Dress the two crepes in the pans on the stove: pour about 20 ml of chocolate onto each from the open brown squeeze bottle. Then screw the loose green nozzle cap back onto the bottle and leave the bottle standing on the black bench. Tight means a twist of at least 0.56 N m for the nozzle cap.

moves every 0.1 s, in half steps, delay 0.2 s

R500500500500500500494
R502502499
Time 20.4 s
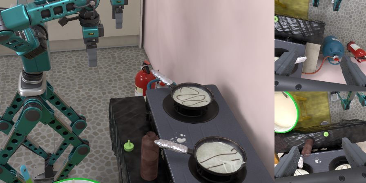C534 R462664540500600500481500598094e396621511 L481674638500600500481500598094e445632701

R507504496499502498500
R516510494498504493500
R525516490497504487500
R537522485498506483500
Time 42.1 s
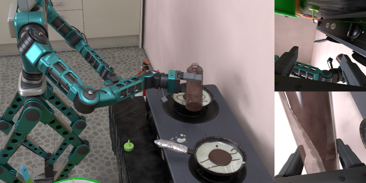C534 R569709571599500489504594534069e457702531 L488751600540508408592500540094e420728704

hold
R500498500
hold
hold
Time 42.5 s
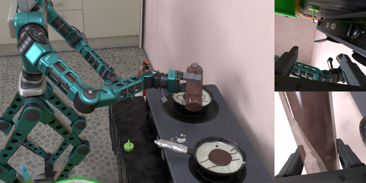C534 R569709571599500489504594534069e457702531 L488751600540508408592500540094e420728704

R489496501502500499500
R476494506506498500500
R458492510515494500500
R440492516521492497500
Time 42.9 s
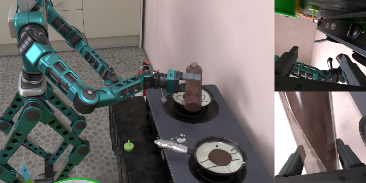C534 R566709571599500489504593537069e456702530 L488751600540508408592500540094e420728704

R425490520528492497500
R418490522532490498500
R417494524533490498500e461502465
R421502525534490496500e464504472
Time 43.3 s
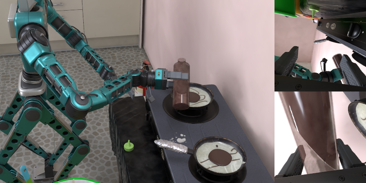C534 R549707576600501497501581559069e448703522 L488751600540507408592500540094e420728704

R428512529533490498500e466512481
R433520528535492501500e468516490
R437526529535492501500e469518492
R437528529535492501500e469520494
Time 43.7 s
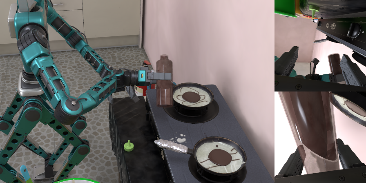C534 R535710581600501503497565576069e440706517 L488751600540508408592500540094e420728705

R437528529535492501500e468522496
R437528529535492501500e468522498
R438532523535492501500e464518495
R440536517534492503500
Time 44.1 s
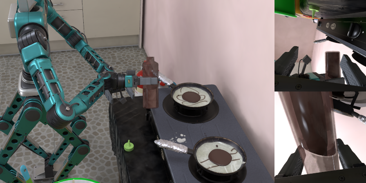C534 R521717587600501509491542590069e433710516 L488751600540507408592500540094e420728705

R442540510534490505500
R443542504534492505500
R448540501530494504500
R454534501526494503500
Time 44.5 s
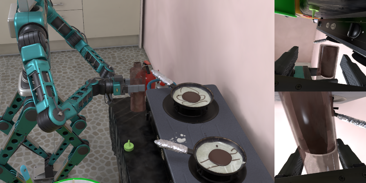C534 R506727589599501516484513598069e424713514 L488751600540507408592500540094e420728704

R469524500518494503500
R482514499510496503500
R492506500506500502500
hold
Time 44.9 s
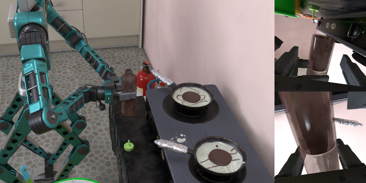C534 R500732589598501520480501598069e419713513 L488751600540507408592500540094e420728704

hold
hold
hold
hold
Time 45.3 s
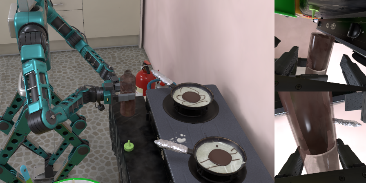C534 R500732589598501519481500598069e419713513 L488751600540507408592500540094e420728704

hold
hold
L504500493498500499494
L506500485
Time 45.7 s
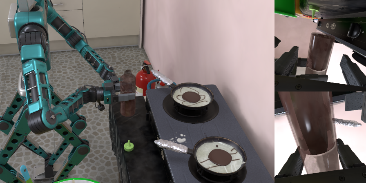C534 R500732589598500519481500598069e419713513 L488751600540507408592500540094e420728704

L511500472
L519498459
L523500450
L523500450
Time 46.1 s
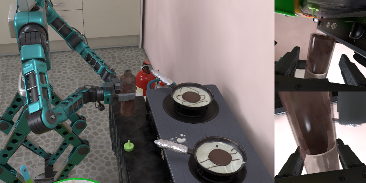C534 R500732589598501519481500598069e419713513 L492751593539506408592501540088e423728698

L523498452
L520498456
L515500467
L509500480
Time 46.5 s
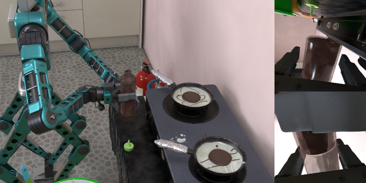C534 R500732589598500519481500598069e419713513 L496751582539506408592501539088e427727687

hold
L501500498
hold
hold
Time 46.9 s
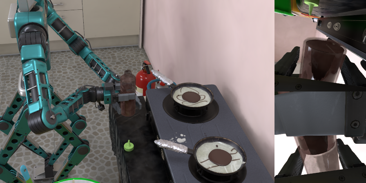C534 R500732589598500519481500598069e419713513 L497751581540507408592501540088e428726683

L498500499500500500460
L498500499500500500460
L500500500500500500460
L500500500500500500460
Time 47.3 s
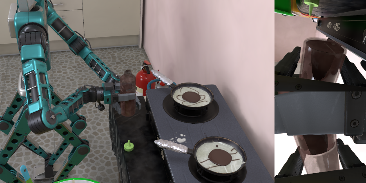C534 R500732589598500519481500598069e419713513 L497751581540507408592501540076e428727683

R500498500501500498500 L500500500501500498490
L500500500501500498490
L498500499500500500490
hold
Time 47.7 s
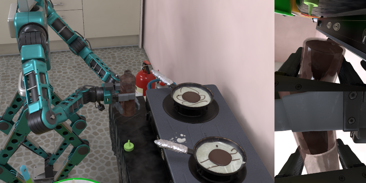C534 R500732589598500519481500598068e418713513 L497751581540507408592500540071e428727683

hold
hold
hold
hold
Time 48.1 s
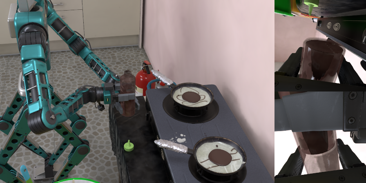C534 R500732589598500519481500598069e419713513 L497751581540507408592500540071e428727683

R502498501500500500519
hold
hold
hold
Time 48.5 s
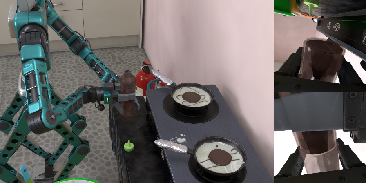C534 R500731589598500519481500598078e419713513 L497752581540507408592500540071e428727683

hold
R498502499
R494502498
R485500496
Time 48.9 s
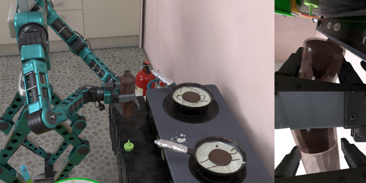C534 R500732589598500519481500598088e419713513 L497751581540507408592500540071e428727683

R469496494
R451494491e486480482
R437494488
R432496484498498501500
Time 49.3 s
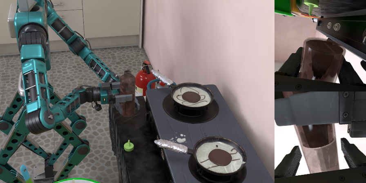C534 R492731588598500519481500598088e416711510 L497751581540507408592500540071e428727683

R441502479494496507500
R461512475489496512500
R480522472481494516500
R498530468478492521500
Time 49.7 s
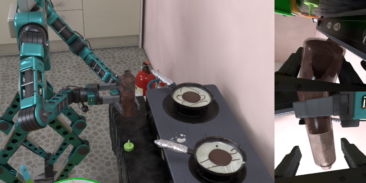C534 R481732583597506521478504598088e413702504 L497751581540507408592500540071e428727683

R507534467476490523500
R509536465475490525500
R509536465475490525500
R509536465473490524500
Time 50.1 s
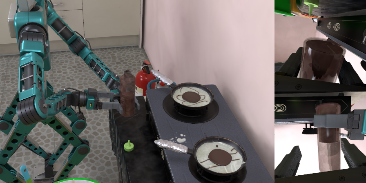C534 R482739576593527525470517594088e416689499 L497751581540507408592500540071e428727683

R508536463473490526500
R508534463475492526500
R507534465475490525500
R507534467475488525500
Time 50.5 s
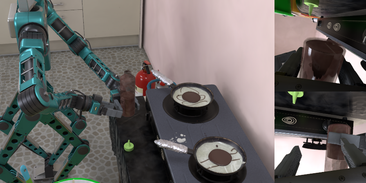C534 R484748567583551524457529586088e419678497 L497751581540507408592500540071e428727683

R508532471477488525500
R510528478478486523500
R510524484479482524500
R512520487481480526500
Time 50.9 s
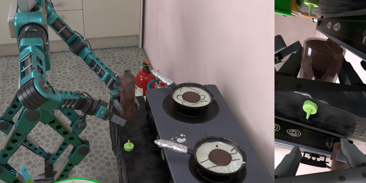C534 R486755561569569521443534574088e420673497 L497751581540507408592500540071e428727683

R513518491483480525500
R510518492483478525500
R511518490483478525500
R511518490483478527500
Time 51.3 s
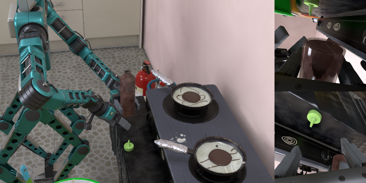C534 R489758559552583521426531560088e421674498 L497751581540507408592500540071e428727683

R510520492483478527500
R511518490483478525500
R509516490481478524500
R509516490481478524500
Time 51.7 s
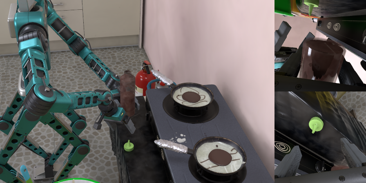C534 R491762557534592517414523545088e425682500 L497751581540507408592500540071e428727683

R511516488483478525500
R511516488483478525500
R509514490483478525500
R509512490484482521500
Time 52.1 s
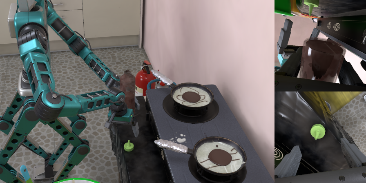C534 R494765555514599509404511527088e431691505 L497751581540507408592500540071e428727683

R509510490488486515500
R506506493491490510500
hold
hold
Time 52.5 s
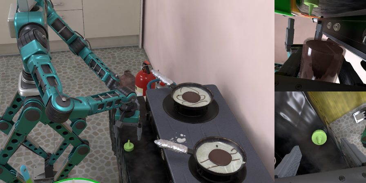C534 R495768553500600501401500516088e437697510 L497751581540507408592500540071e428727683

R500500500500500500500
hold
R500500500
R500504500500500500474
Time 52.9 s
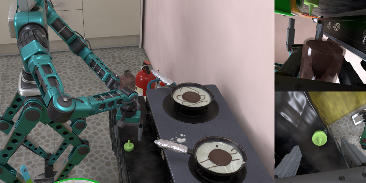C534 R495768553500600500401500515088e437697510 L497751581540507408592500540071e428727683

R502514499
R502528499
R502542501
R502550501
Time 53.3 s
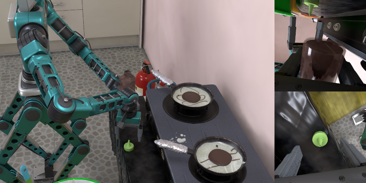C534 R496772553500600500401500515071e438698511 L497751581540507408592500540071e428727683

R500548500
R500538500
R500526500
R500514500
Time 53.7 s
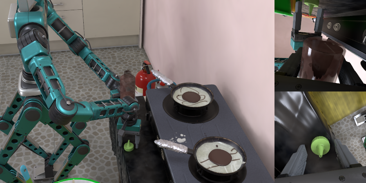C534 R496781553500600500401500515062e438703514 L497751581540507408592500540071e428727683

R500506500
hold
hold
hold
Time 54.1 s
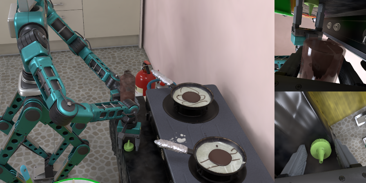C534 R496783553500600500401500515062e438704515 L497751581540507408592500540071e428727683

R500498500500500500460
R500498500500500500460
R500498500500500500460
R500500500500500500460
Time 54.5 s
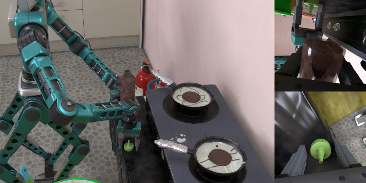C534 R496783553500600500401500515056e438703515 L497751581540507408592500540071e428727683

R500500500500500500460
R500500500500500500490
R500496500500500500490
R500490500500500500490
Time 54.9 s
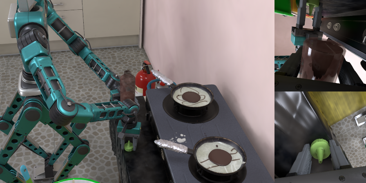C534 R496783553500600500401500515041e438703515 L497751581540507408592500540071e428727683

R500478500500498500500
R499466502500494500500
R499452502500490500500
R499438502500484500500
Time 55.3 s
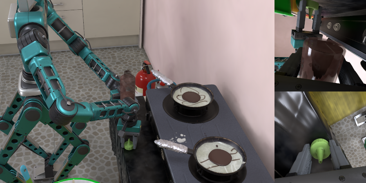C534 R496778553500600500401500513041e438702513 L497751581540507408592500540071e428727683

R499430502500476500500
R499428504500470500500
R498428506500466500500
R500428506500466500500
